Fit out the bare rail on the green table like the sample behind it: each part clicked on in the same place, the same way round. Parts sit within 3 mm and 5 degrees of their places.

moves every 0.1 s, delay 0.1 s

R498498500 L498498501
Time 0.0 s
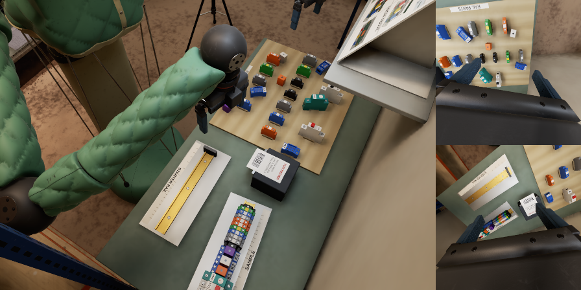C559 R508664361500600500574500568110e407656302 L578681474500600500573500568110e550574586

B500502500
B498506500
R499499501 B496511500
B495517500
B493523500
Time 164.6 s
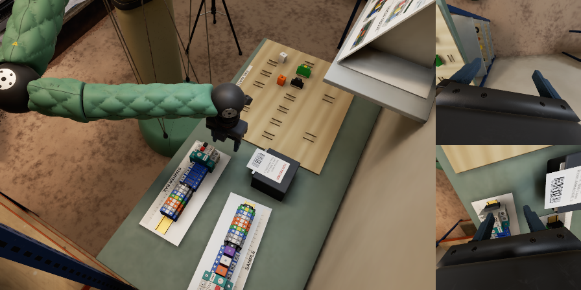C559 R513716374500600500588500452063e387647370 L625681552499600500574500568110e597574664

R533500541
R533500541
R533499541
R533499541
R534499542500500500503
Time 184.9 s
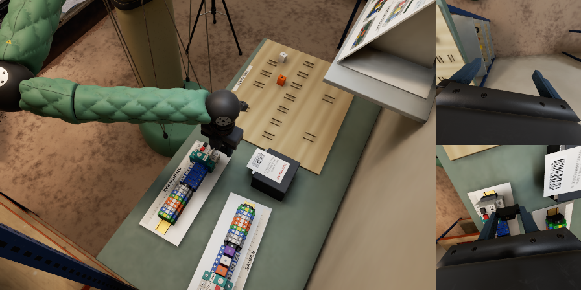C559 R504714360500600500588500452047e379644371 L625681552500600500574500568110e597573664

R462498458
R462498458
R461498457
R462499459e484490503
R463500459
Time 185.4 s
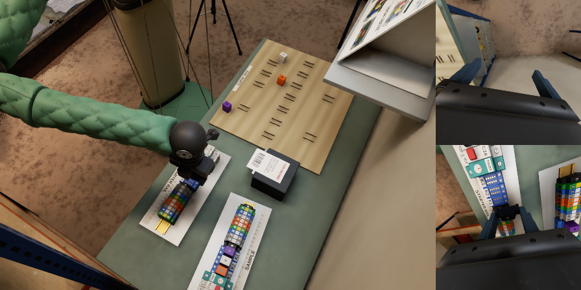C559 R485714338500600500588500452047e364638373 L625681552500600500574500568110e597573664

R462501457
R463505460
R465507462
R473511470
R481513479
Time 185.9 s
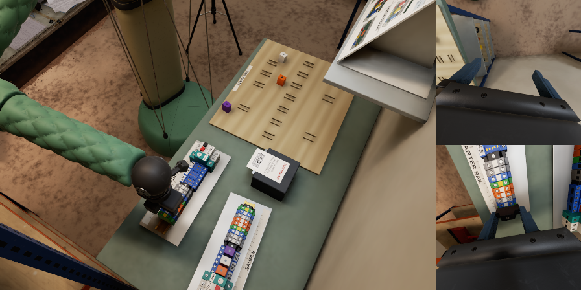C559 R468717318500600500588500452047e358636375 L625681552500600500574500568110e597573664

R490509490
R496502497
hold
hold
hold
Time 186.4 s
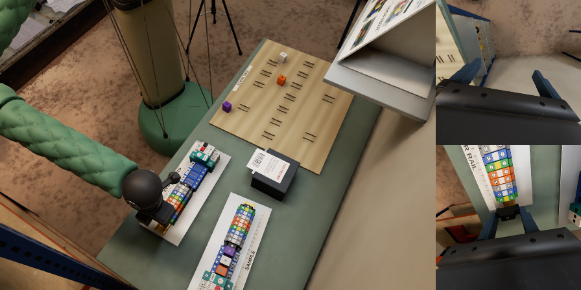C559 R464720314500600499588500452047e357636376 L625681552500600500574500568110e597573664

hold
R500499501
hold
R500499501
R500498501
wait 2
R500512502501499500500
R501526503
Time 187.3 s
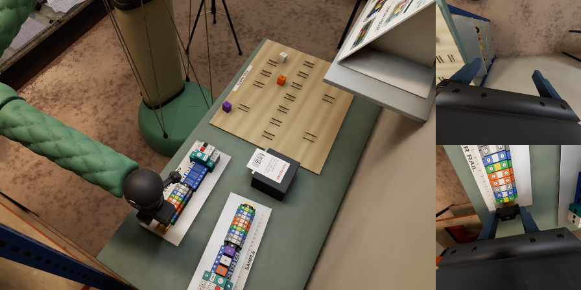C559 R465721314500600499588500452047e357636376 L625681552500600500574500568110e597573664

R501530503
R500525502
R500518502
R499513501
R499512501
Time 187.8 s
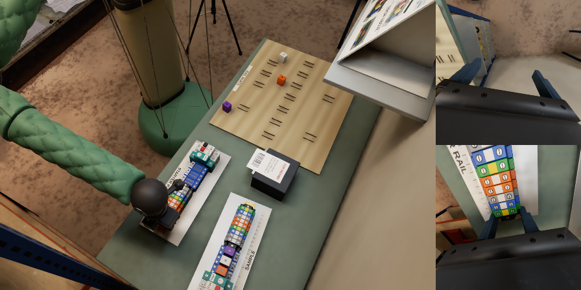C559 R465734315500600500588500452047e360642376 L625681552500600500574500568110e597573664

R499515501
R499516501
R499516501500500500500
R499507501
R499497501
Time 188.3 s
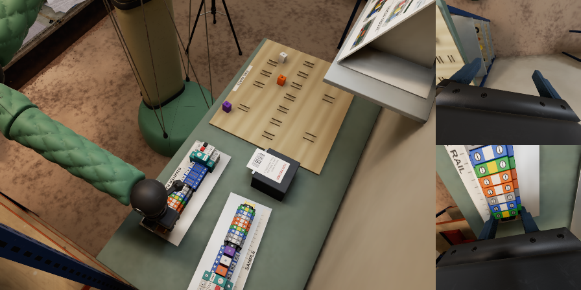C559 R465735315500600500588500452047e361643376 L625681553500600500574500568110e598575664

R500495501
hold
hold
hold
R500495501500500500510
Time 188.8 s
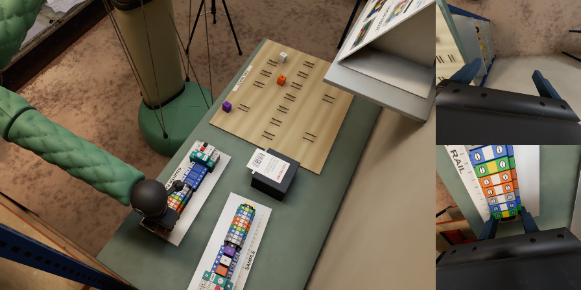C559 R465735315500600500588500452047e360642376 L625681552500600500574500568110e597574664

R500495501500500500507
hold
hold
R499497501
R499483501e502493497
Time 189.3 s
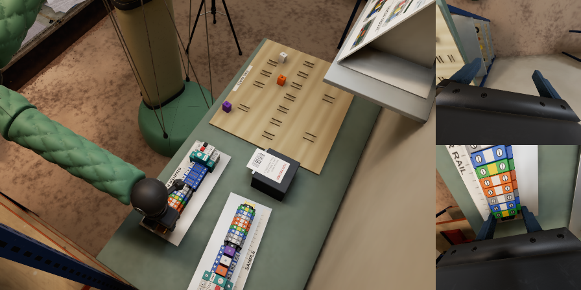C559 R466734315500600500588500452054e360642376 L625681552500600500574500568110e597573664

R499466501
R501453504
R505448509
R512454518
R519465529500501500500
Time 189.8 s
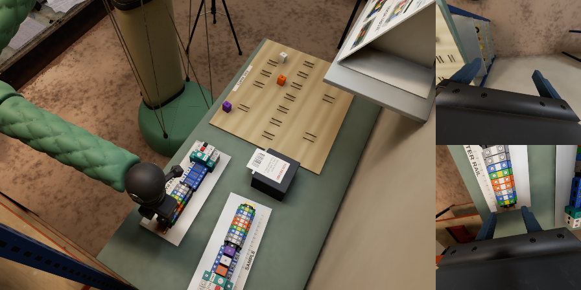C559 R467714317500600500588500452054e357635375 L625681552500600500574500568110e597573664

R527483538
R531497543501501500497
R533503546501501500500
R532504546500502500500e522509494
R532504546
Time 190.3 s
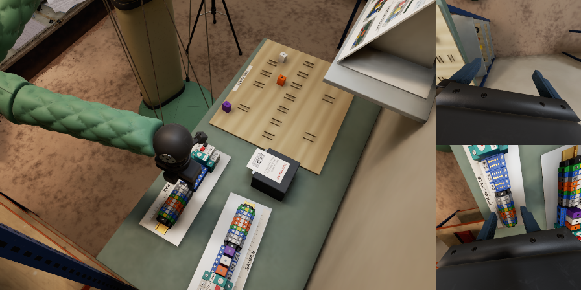C559 R483709339500600500587500450051e361636374 L625681552499600500574500568110e597574664

R532503546500501499500
R532504547501501500500
R531503545501502500500
R532503545500502500497
R532503545
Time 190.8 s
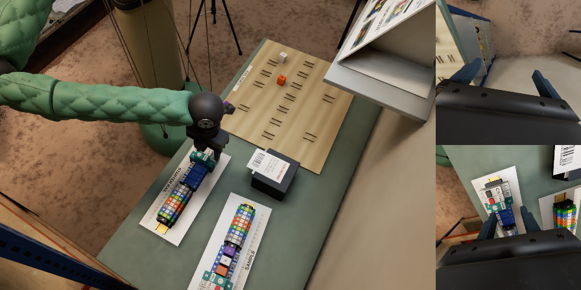C559 R500711363500600500585500448051e373641371 L625681552500600500574500568110e597573664

R533504546500501499500e537514496
R531503545e538513497
R531503546500501500500e541515498
R532503547500502500500
R532503545
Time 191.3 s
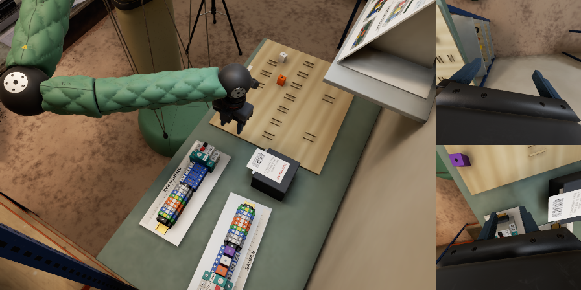C559 R518714388500600500584500446048e391648370 L625681552500600500574500568110e597573664

R532503546501501500497
R532503546501501500500
R531503545500502499500
R531503545
R531503545500501500500
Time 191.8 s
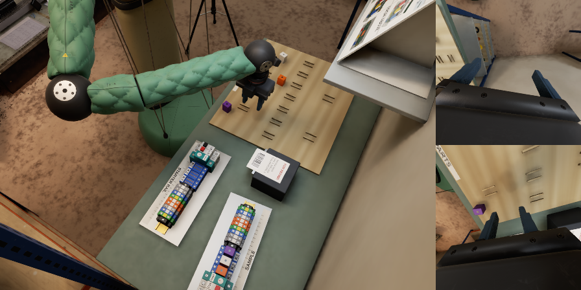C559 R536716413500600500582500443045e413657372 L626681552499600500574500568110e597573664

R531503545500501500500
R531504546500502500500
R531503545500502499497
R531503545
R530503544500501500500
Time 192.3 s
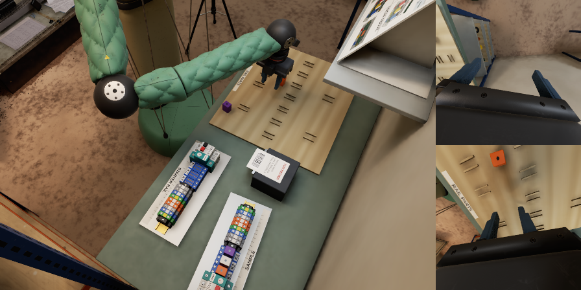C559 R553718437500600500581500441042e438665379 L625681552499600500574500568110e597573664

R528505541
R523509533500501499500
R515513523
R506509511
hold
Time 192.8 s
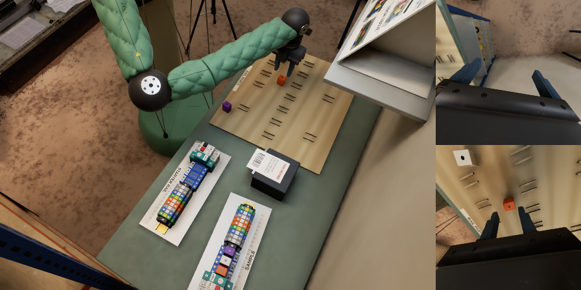C559 R566724455500600500580500440042e457671389 L626681552499600500574500568110e597573664

hold
hold
hold
hold
R501511499500499501500
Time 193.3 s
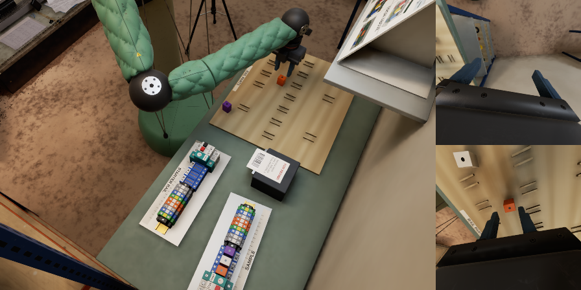C559 R566724455501600500580499440042e457671389 L625681552500600500574500568110e597573664

R501523498501498501500
R500526499
R499521499
R498511500
hold
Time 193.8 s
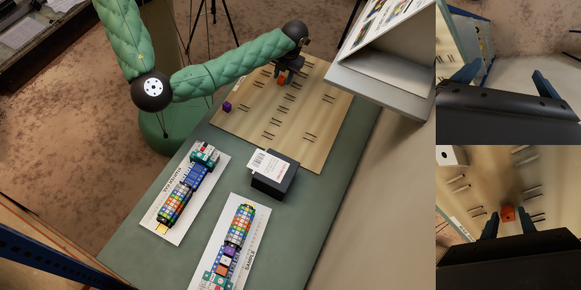C559 R566735454499600501581501442042e457675391 L625681552499600500574500568110e597574664

hold
R499498500499500500476
hold
hold
hold
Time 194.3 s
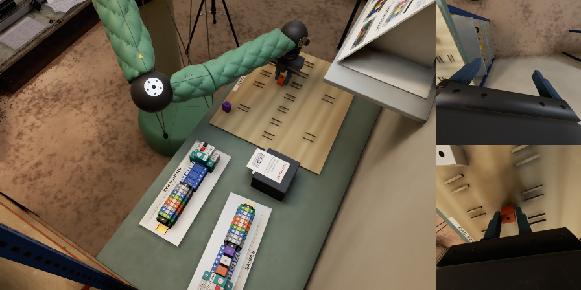C559 R566735455499600500581500442026e457675392 L625681552500600500574500568110e597573664

hold
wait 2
R498498500500500499490
hold
R498499499
hold
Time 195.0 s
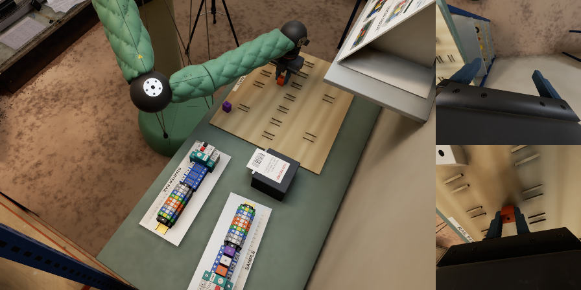C559 R566735454500600500581500442026e456675391 L625681552500600500574500568110e597573664

hold
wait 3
R498488501
R496478498
R487475485500499500500
R475480471
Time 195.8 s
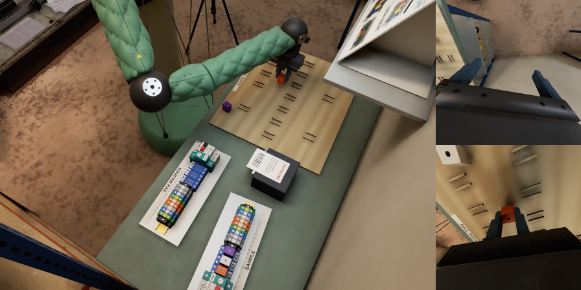C559 R566731454500600500581500442026e456673390 L625681552499600500574500568110e597573664

R467484462501499500500
R464486459501498500500
R463487458
R464488459500499501500
R465489458500498501500
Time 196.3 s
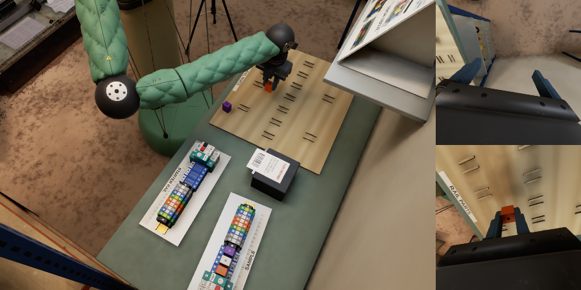C559 R548722432500600501583500444026e431663377 L625681552500600500574500568110e597573664

R464489458500498500500
R463488457
R463488457499499500500
R463489457500498500500
R463489457500498500500
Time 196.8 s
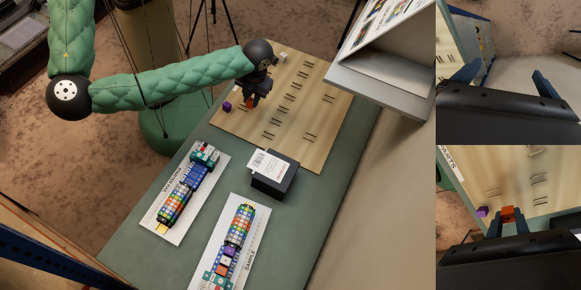C559 R531717411500600500584500446026e411656372 L625681552500600500574500568110e597573664

R464489457
R464489458500498501500
R463490457
R463490457500499500500
R463491457499499500500
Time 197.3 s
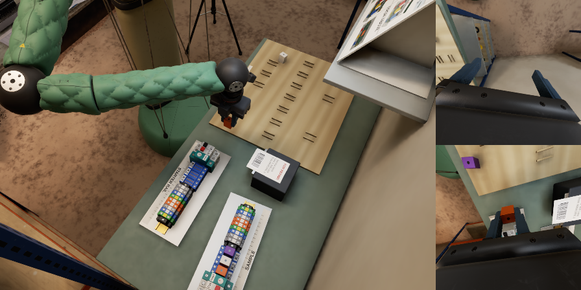C559 R512712388499600501586501449026e387646370 L625681552500600500574500568110e597573664

R463494458499498500500
R463498458500498500500
R466503460
R475510471500499500500
R483515481
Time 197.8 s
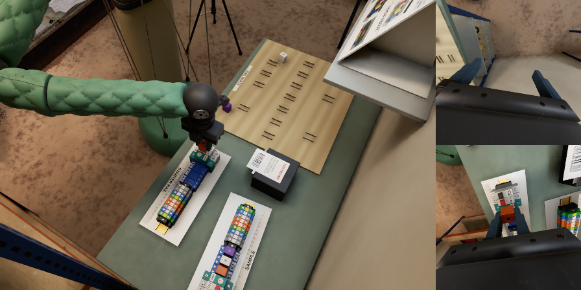C559 R492711363500600500587500451026e366639373 L625681552500600500574500568110e597574664

R491511491
R496504497
hold
hold
hold
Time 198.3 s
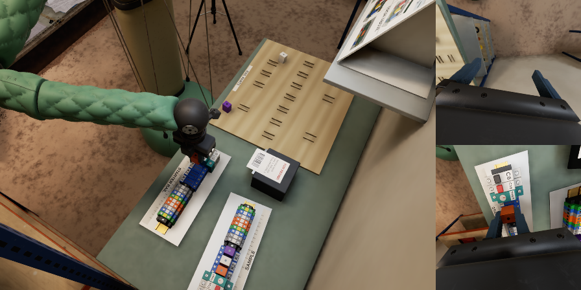C559 R489715359500600500588501452026e365640373 L625681552500600500574500568110e597574664

hold
R500511501500499499500
R501522501
R501525501
R500521500
R499514501
